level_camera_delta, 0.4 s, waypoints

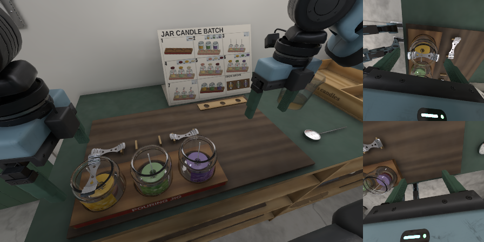R 209 230 294, 0 100 0, 96 0 27, 86. L -202 243 153, 0 100 0, -14 0 99, 108. Base. Head -16 42. Camera 405, 0 68 74, 100 0 0

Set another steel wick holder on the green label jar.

R418535522500500500511 L454489484500546500500 B500500500 E501500
